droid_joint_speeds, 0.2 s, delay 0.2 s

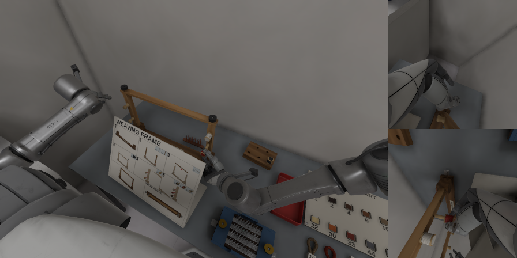R joints 76 19 -123 107 -29 -51 -51, 480 176 166, 58 81 13, -1 17 -99, 7, tips 16 34 134, 17 67 135, 7 49 67, -11 47 60. L joints -14 58 14 111 33 -76 152, 496 698 233, 82 -4 -57, 36 -73 57, 18, tips 15 -27 134, 16 -75 135, 6 -46 79, -11 -44 71. Torso joints 797. Base. Head 27 48. Camera 124 40 736, 59 31 -75, 46 -89 0

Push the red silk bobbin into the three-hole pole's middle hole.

[0.00, 0.01, 0.02, -0.04, -0.01, 0.05, 0.02, 1.00, 0.000, 0.000, 0.000, 0.000, 0.000, 0.000, 0.000, 0.000, 0.000, 0.000, 0.000, 0.000, 0.00, 0.00, 0.00, 0.00, 0.00, 0.00, 0.00, 0.83, 0.000, 0.000, 0.000, 0.000, 0.000, 0.000, 0.000, 0.000, 0.000, 0.000, 0.000, 0.000, 0.000, 0.000, 0.000, 0.00, 0.00, 0.00]
